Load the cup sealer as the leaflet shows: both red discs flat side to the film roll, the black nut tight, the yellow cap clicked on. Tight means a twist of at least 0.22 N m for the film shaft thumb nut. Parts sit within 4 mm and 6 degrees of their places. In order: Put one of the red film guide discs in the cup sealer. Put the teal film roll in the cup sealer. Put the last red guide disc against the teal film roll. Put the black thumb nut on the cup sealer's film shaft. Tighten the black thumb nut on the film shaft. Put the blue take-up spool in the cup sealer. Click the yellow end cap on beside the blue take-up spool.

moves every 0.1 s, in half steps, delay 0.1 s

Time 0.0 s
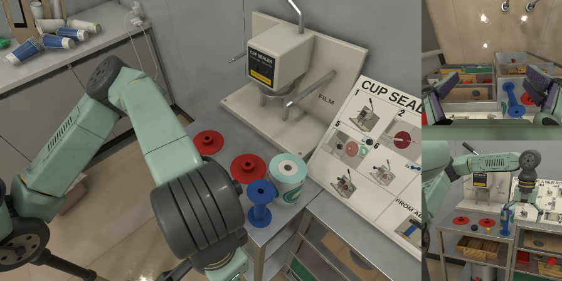C549 R488615275500600500442500581120e442571351

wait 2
R498500496496500502500
R494502488489500502500e494502508
R490502480482500504500e486500515
R485500474476500505500e481500518
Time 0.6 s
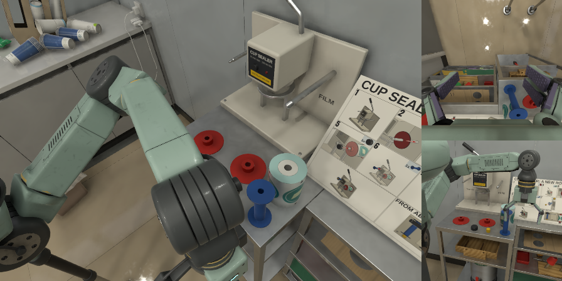C549 R487616273499600495442504581120e442571351

R482496467469500504500e478504523
R480490460461500506500e473506530
R479480454454496505500e468508533
R480468450448492506500e462510537
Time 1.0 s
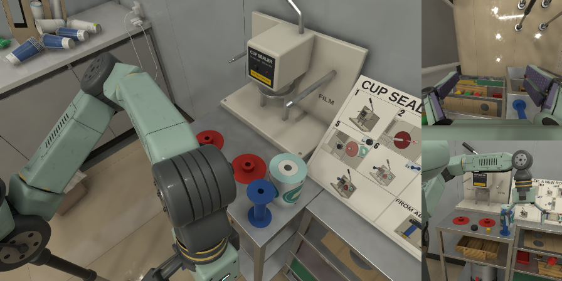C549 R483614265495596471441521578120e437572356

R482454447442490507500e457510538
R489438452439486505500e453512540
R497424458435480504500e447512540
R510410467432474504500e442512541
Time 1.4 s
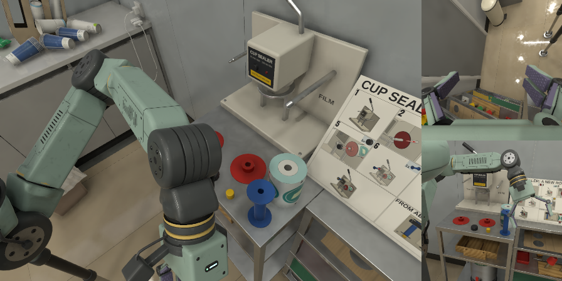C549 R480601253498571430432551553120e425573366

R523398482430468503500e438514539
R536388502429460502500e433518540
R548384526432454501500e427516538
R559388551436448502500e426516532
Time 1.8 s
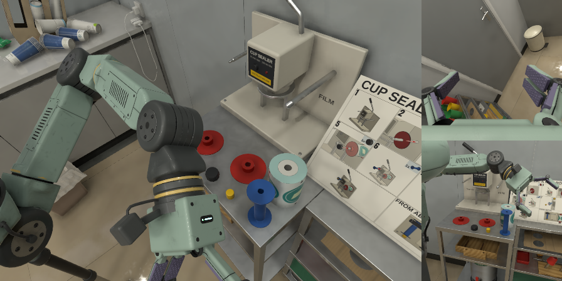C549 R486582252517535408424564510120e415575371

R567398577439442505500e424518531
R569412604442438507500e422518527
R568430626447434508500e422516521
R559454641453434510500
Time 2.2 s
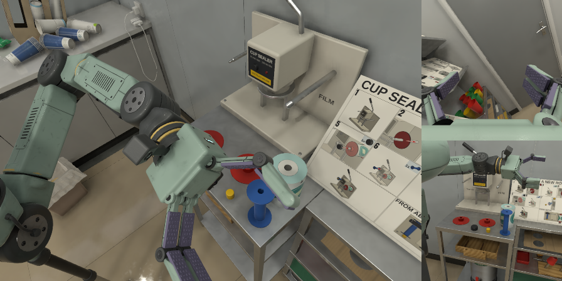C549 R500561270555498417430553452120e399577377

R551474656458432513500e426516512
R537496658462434517500e428512509
R523516657469436522500e432510504
R509532652473440522500e434510501
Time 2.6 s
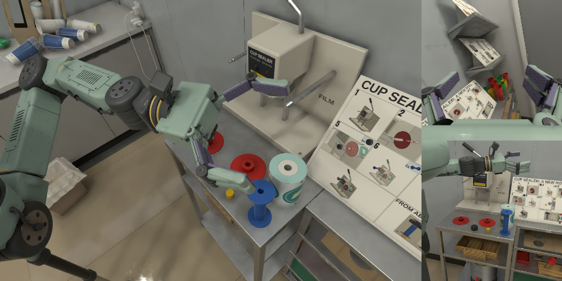C549 R510558306591487460463523410120e380580380

R495544641478444523500e440508497
R485550626480450523500e445506496
R476550609485456524500e454504495
R472550591489462522500e459502494
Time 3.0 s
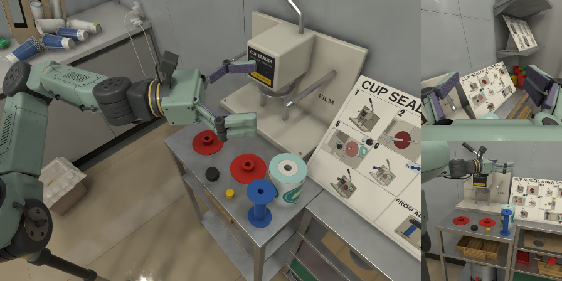C549 R507568333600500496496506400120e368583380

R471546576490468520500e465500494
R474538558491476516500e473498492
R478526539494482511500e481498496
R486518525497488508500e490498497
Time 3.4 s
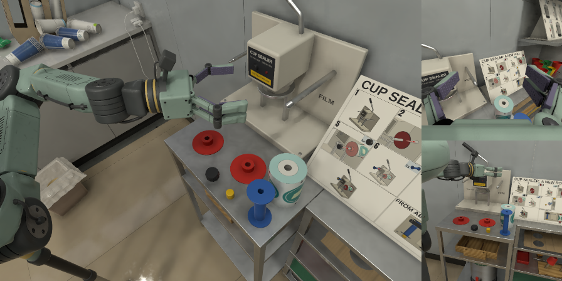C549 R501576346598512514514500401120e362583379

R494508511e497498498
Re498498499
R500500500
hold
hold
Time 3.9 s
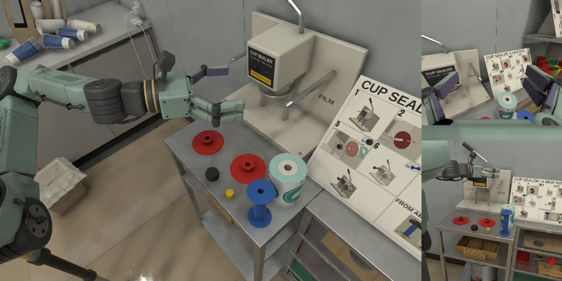C549 R501577348598513516516500401120e361583378

R494512505499498502500
R485530516499498504500
R474552531499498504500
R464570541499496504460
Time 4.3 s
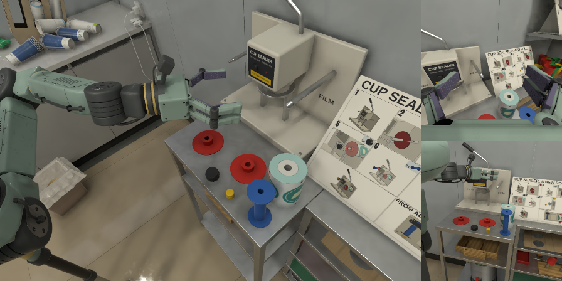C549 R499581350597515517517500402120e359584378

R458582546498494506460
R458584546500494507460
R458584546500496507500
R461580546497496508500
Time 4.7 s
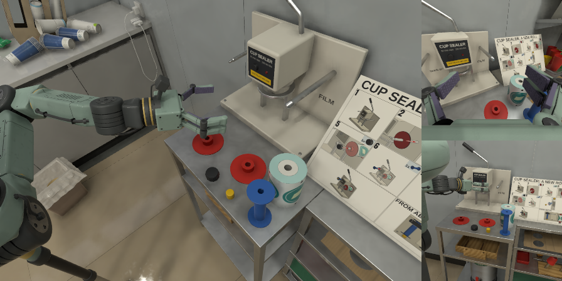C549 R489601361596520521521500402115e344598376

R461580546497494508460
R459582544500494507460
R458584546500494507460e450546473
R460582547497494508468
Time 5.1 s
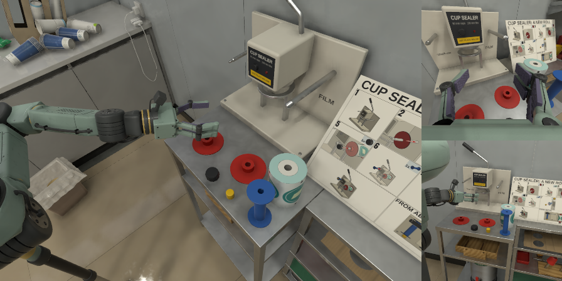C549 R481616369594524524525500403085e336605372

R460584547497494508500
R459582544498496506500
R462574541500496507500
R468562536498496506500
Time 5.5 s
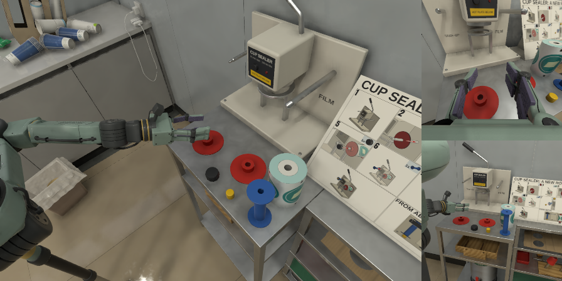C549 R472635380592529527528500404058e325615364

R476550529498496506500e482516484
R484532518e490510490
R490520510e492502494
R495510506e501498498
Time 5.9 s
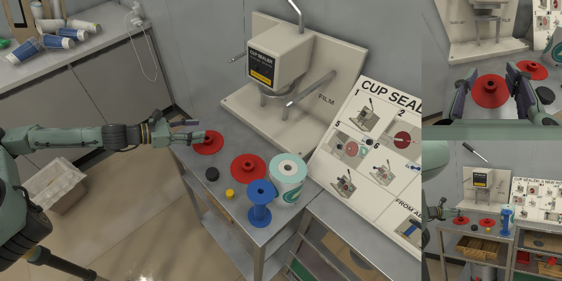C549 R468643385591531529530500405058e322617362

Re500498500
R500500500
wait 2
R502502501
R507516500
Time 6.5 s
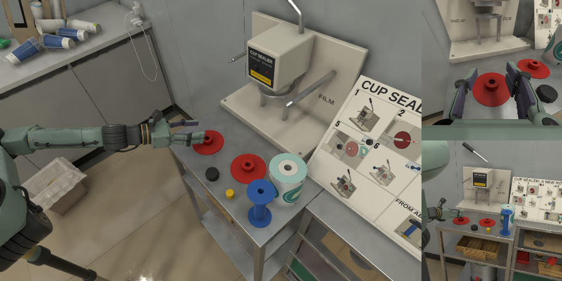C549 R467644385591531529530500405058e322617361

R514532501
R519540504
R518540506
R510532503
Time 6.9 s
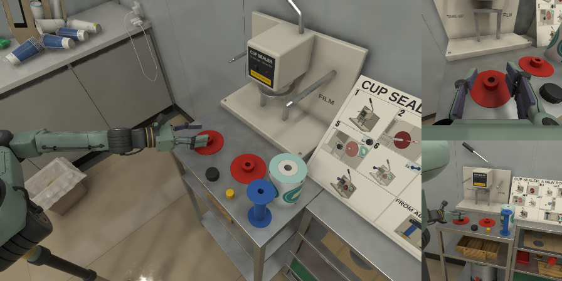C549 R471650386591531528530500405058e325625363

R504524501500500500468
R503514500
R500508500
hold
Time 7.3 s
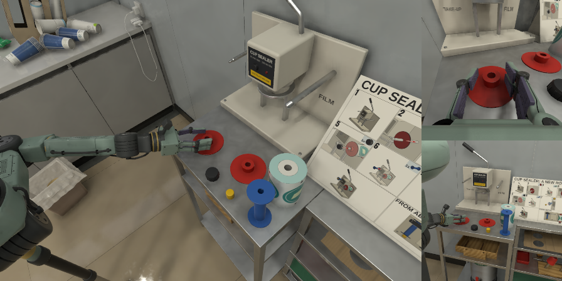C549 R472655386591531528530500405047e326628363

hold
R500500500
hold
R500496500
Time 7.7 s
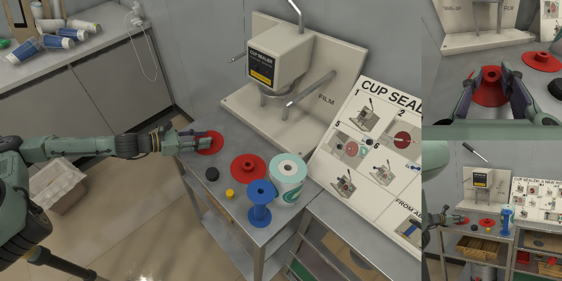C549 R472655386591531528530500405037e326628363

R502474497498498503500e506478509
R505450494495498506500
R510446483491498516500
R519454472485498526500
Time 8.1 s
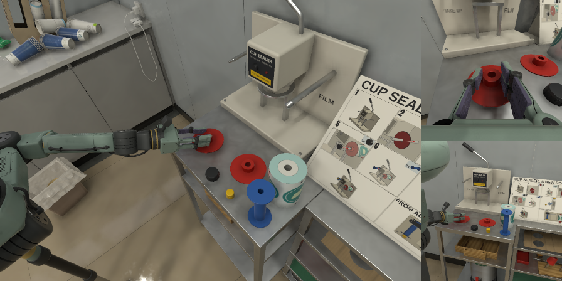C549 R472648385589535529531499405037e328616367

R524464465482496531500
R525464464480496533500e572340521
R524466465480496533500e577362507
R524466465480496533500e572408507
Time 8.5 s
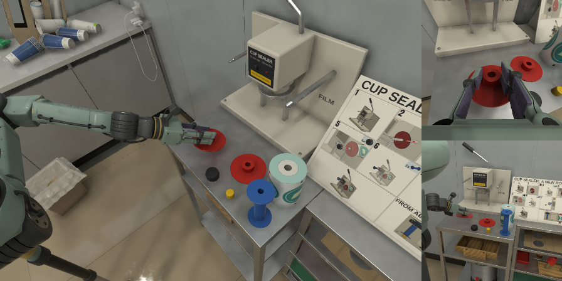C549 R476641379580555525534494406037e339591372

R524466465482496531500e566458515
R523466462480496533500e569490524
R523466460480496533500e578508529
R522466461480496533500e584512528
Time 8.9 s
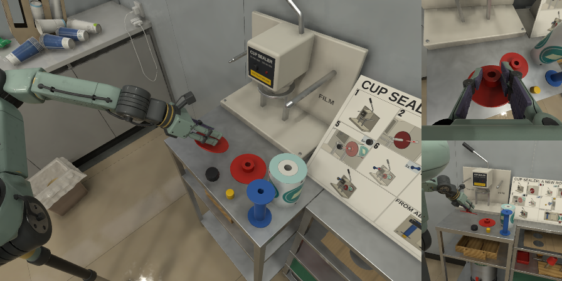C549 R481634371563575518539490408037e354579375

R522466464479494532500e587504520
R524466465479494532500e594500515
R524468465480496533500e594492508
R523466462480496533500e599496504
